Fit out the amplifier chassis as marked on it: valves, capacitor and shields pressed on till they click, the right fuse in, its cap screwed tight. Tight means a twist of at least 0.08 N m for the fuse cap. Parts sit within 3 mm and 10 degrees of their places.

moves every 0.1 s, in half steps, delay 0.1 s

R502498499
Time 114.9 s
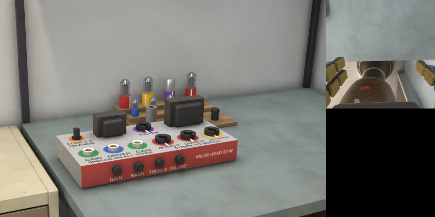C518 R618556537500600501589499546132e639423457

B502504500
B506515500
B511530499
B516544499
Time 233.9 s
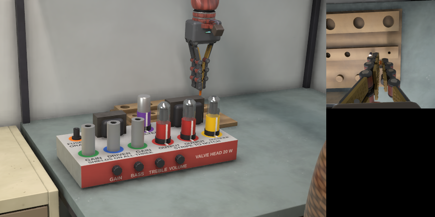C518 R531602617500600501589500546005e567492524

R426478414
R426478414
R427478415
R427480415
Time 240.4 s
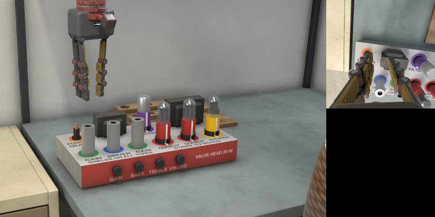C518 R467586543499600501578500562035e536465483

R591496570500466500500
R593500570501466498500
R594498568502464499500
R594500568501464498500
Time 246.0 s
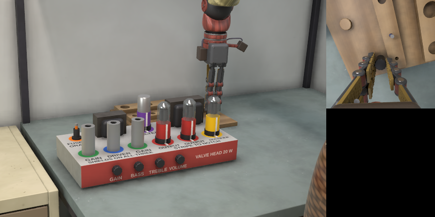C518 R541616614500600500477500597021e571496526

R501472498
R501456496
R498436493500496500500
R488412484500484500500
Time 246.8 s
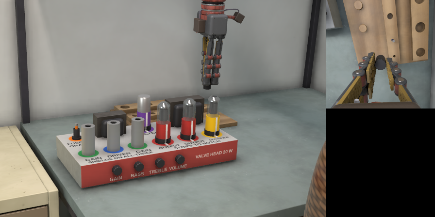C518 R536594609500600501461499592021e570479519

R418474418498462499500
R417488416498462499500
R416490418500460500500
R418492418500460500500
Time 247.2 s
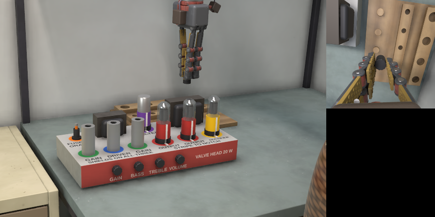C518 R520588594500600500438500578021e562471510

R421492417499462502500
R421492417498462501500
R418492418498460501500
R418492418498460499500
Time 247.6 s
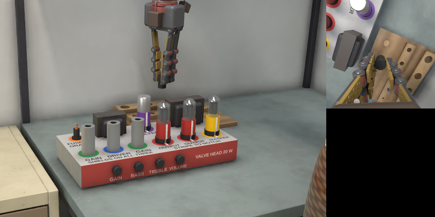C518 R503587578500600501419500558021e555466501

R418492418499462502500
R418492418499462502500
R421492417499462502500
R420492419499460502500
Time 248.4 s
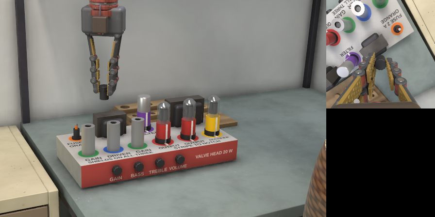C518 R469586545500600501400500507021e538464484

R445532442498468501500
R468542465498478501500
R488536484499490502500
R501520496
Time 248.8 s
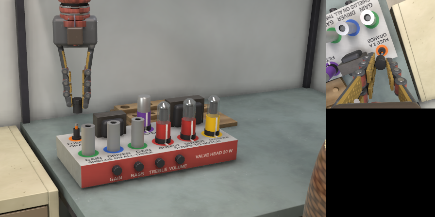C518 R457591533501600500401501485021e531469480

hold
hold
hold
hold
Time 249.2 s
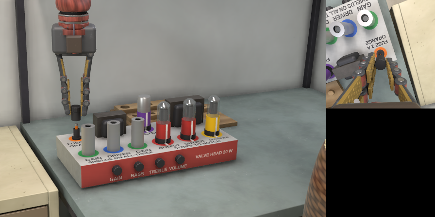C518 R456594533500600501401500484021e530470480

hold
hold
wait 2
R506494500
hold
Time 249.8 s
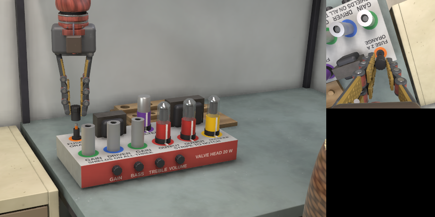C518 R456594533500600501401500485021e530470480

hold
hold
R502506501
R502516501498498499500
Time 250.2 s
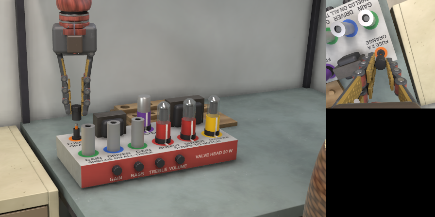C518 R457594533500600501401500485021e530470480

R504520499
R504518499499500502500
R504512499
R504508499
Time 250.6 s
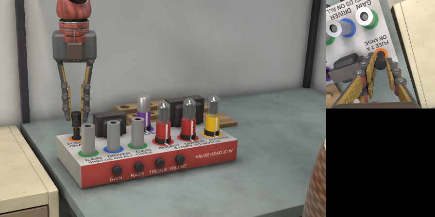C518 R457599533500600500401500484021e529473481

R502504499
R502506499
R502506499
R504506501
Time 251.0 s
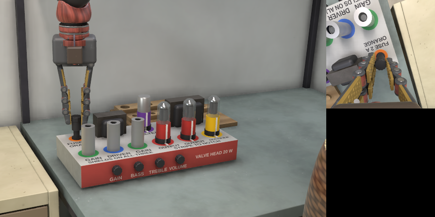C518 R457600533500600500401500484021e529473481

hold
Re485510510
hold
hold
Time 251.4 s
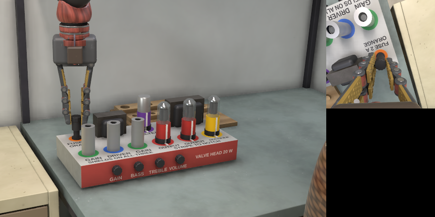C518 R457600533500600500401500484021e528474482

hold
R502496499
hold
hold
hold
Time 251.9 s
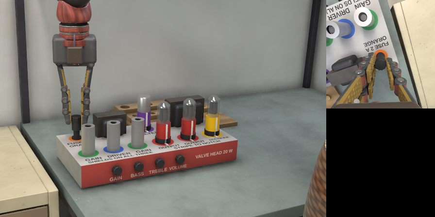C518 R457600533500600500401500484021e528473482

R505494497
hold
hold
hold
R504500499500544500506
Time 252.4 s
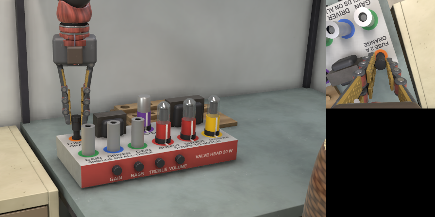C518 R457600533500600500401500484021e529473481

R504506501500590500500
R504506501500616500500
R504506501499618498500
R504506501499618498500
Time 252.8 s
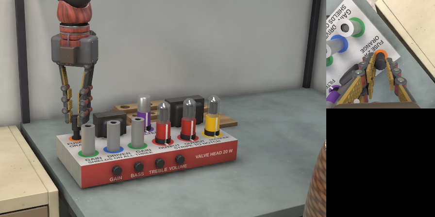C518 R457600533500600500405500532021e528473482

R504506501501618498500
R504506501501618498500
R504506501501618498500
R504506501501618498500
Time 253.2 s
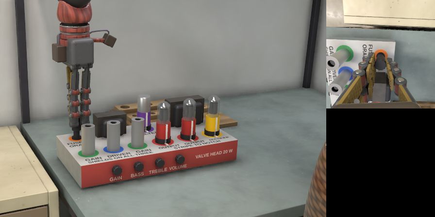C518 R457600533500600500457500590021e528474482

R504506501501618498500
R502506501501618498500
R502506501500620500500
R502506501500620500500
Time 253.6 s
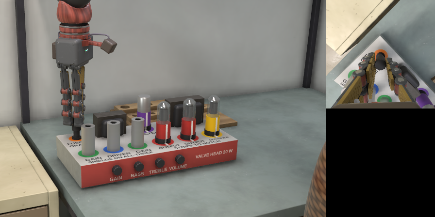C518 R457600533500600500535500594021e528474482

R504506501500618500500
R504506501501618498500
R504506501501618498500
R502504501501618498500
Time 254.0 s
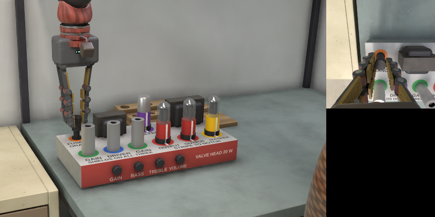C518 R457600533500600500592500539021e528474482

R504504501501618498500
R504504501501618498500
R504504501501618498500
R504504501501620498500
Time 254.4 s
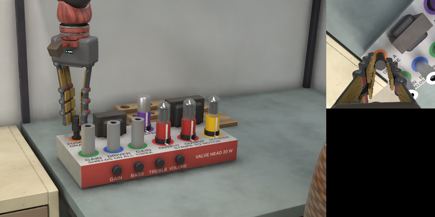C518 R457600533500600499592500461021e528474482

R504504501501620498500
R504504501501618498500
R504504501501618498500
R504504501501618498500
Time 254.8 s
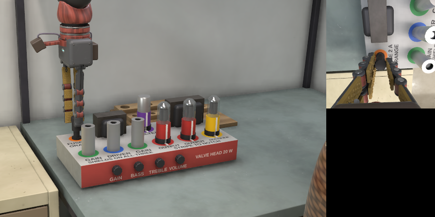C518 R457601533500600499535500406021e528474482

R504504501501612498500
R504504501501574498500
hold
hold
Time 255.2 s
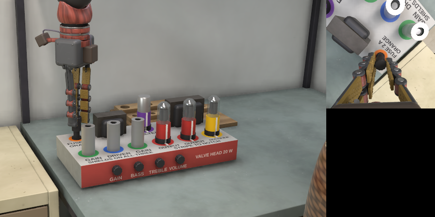C518 R457601533500600500466500406021e528474482

hold
R504504501500502500500
R504504501500504500510
R504504501500506500500
R504504501501508498500
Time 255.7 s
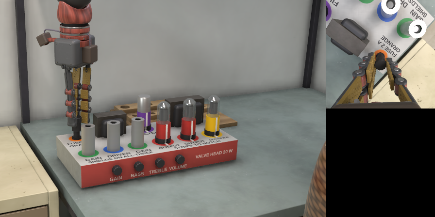C518 R457601533500600500462499407021e528474482

hold
R504504501500504500500
hold
hold
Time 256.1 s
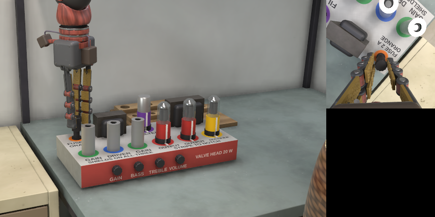C518 R457602533500600499459500409029e528475482

hold
hold
hold
hold
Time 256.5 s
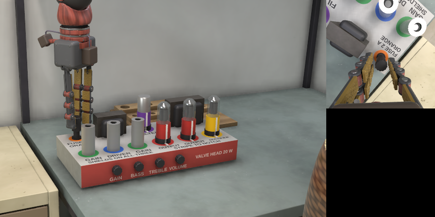C518 R457601533500600500458500409031e528474482

hold
hold
R504494499500454500500
R502494499500408500500
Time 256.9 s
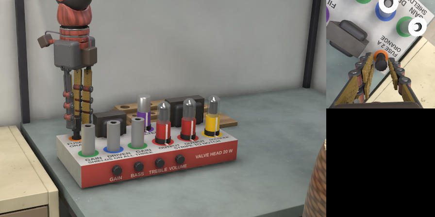C518 R457602533500600499458500409031e528474482

R502496499499380502500
R502498499499380502500
R504496499499380502500
R502494499499380502500
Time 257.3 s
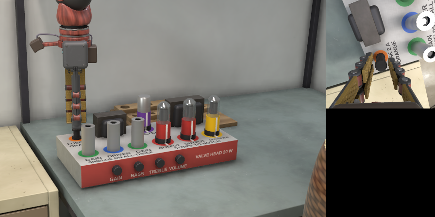C518 R457602533500600499528499404031e528474482

R502496499499380502500
R502496499499380502500
R504496501499380502500
R502496501499380502500
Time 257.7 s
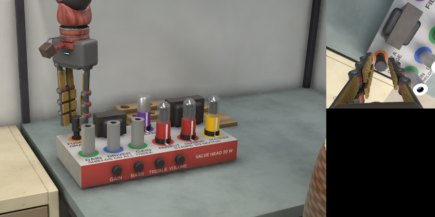C518 R457602533500600499589500455031e528474482

R504496499499380502500
R502496499499378502500
R502496499501378502500
R502496499501380502500
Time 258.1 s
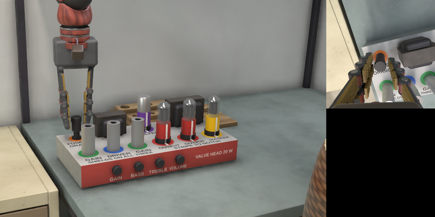C518 R457601533500600499593500536031e528474482

R502496499500380500500
R502496499500380500500
R502498499500380500500
R504496499499380502500
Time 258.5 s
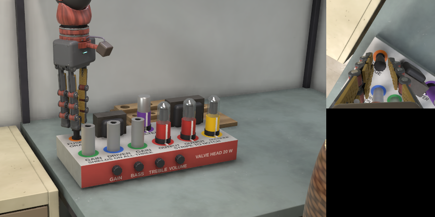C518 R457602533500600500536500593031e528474482

R504494499499380502500
R504494499499380502500
R502496499499380502500
R502496499499380502500
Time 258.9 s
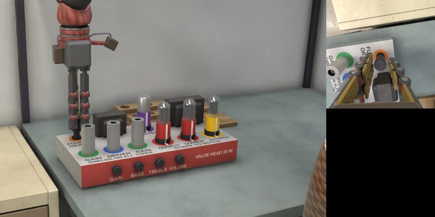C518 R457601533500600500456501590031e528474482

R502498499499380502500
R502496499501380502500
R502496499501380502500
R502496499499378502500
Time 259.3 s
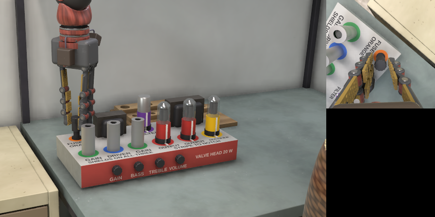C518 R457602533500600500404500528031e528474482

R504496499500378500500
R504496501500386500486
R502496499499422502500
R502496499499462502500
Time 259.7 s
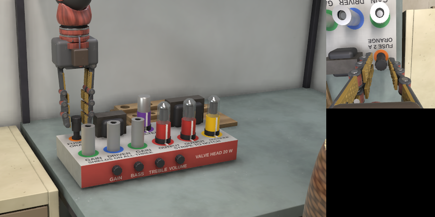C518 R457601533501600500414500449031e528474482

R504496499500488500500
R504496499
R502496499500500500500
hold
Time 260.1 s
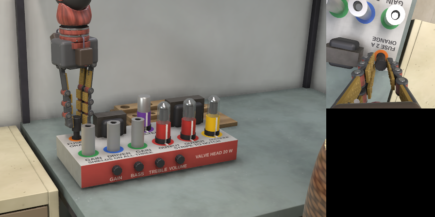C518 R456602533500600500425500434022e528474482

hold
hold
hold
R504496499500546500500
R504496499500592500500
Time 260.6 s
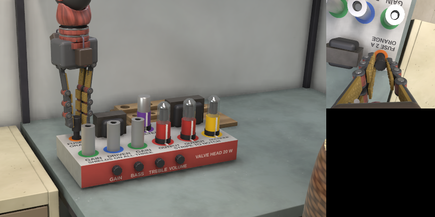C518 R456602533500600500424500435021e528474482

R504496499500618500500
R504496499501618498500
R504496499501620498500
R504496499501620498500
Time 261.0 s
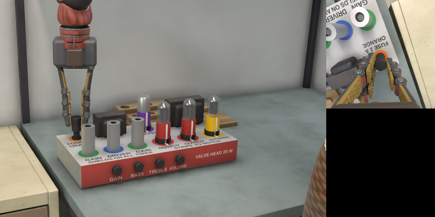C518 R457602533500600500400500499021e529474482

R504496499501620498500
R502496499501618498500
R502496501499618498500
R502496501499620498500
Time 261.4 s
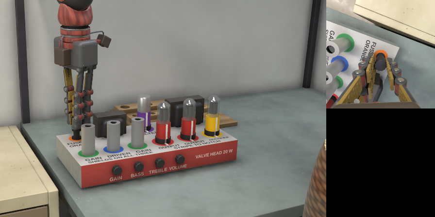C518 R457602533499600500431499573021e529474482

R502494501499620498500
R502494501501620498500
R502494501500620500500
R502494501500620500500
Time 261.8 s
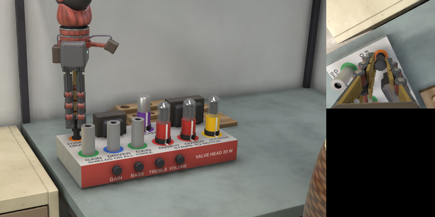C518 R457602533501600500506500600021e528474482

R502494501500620500500
R502494501500620500500
R501494502501620498500
R501494502501618498500
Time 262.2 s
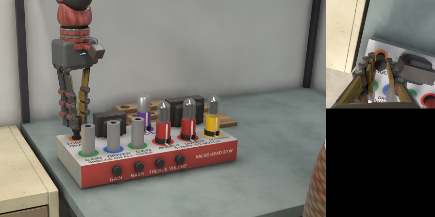C518 R457602533500600499578500563021e528474482

R501494502501618498500
R503494503502620499500
R503494503502620499500
R503494503502620499500
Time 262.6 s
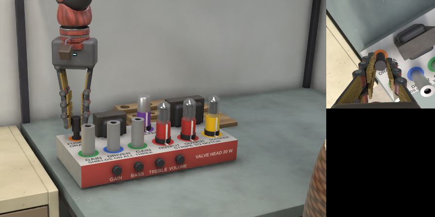C518 R457602533500600499599500486021e528475482

R503494503501620498500
R503494503501620498500
R503494503501618498500
R504494501501618498500
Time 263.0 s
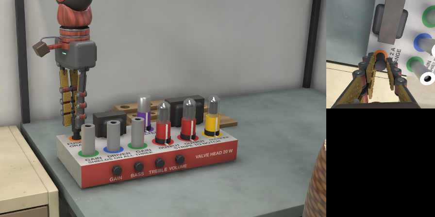C518 R456602533500600499557500418021e528474482

R504492501501620498500
R504492501501614498510
R506492502501578498500
R506492502501538498500
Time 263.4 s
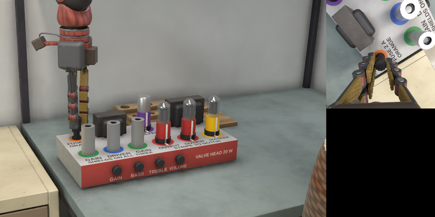C518 R456602533500600500480500402021e528474482

R504494501500512500500
hold
hold
hold
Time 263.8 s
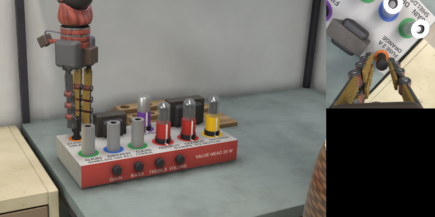C518 R457602534500600500463500407032e529474482

hold
hold
hold
R504496499500454500500
R502496499500408500500
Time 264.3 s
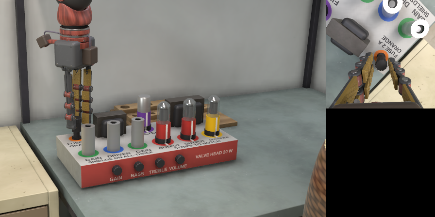C518 R457602533500600500463500407032e528474482

R502496499500382500500
R502496499499382502500
R504496499499382502500
R504494499499382502500
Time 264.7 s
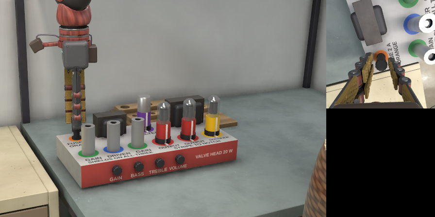C518 R457602533500600500532500405032e528474482

R502494499499380502500
R502496499499380502500
R502496499500380500500
R504496499500380500500
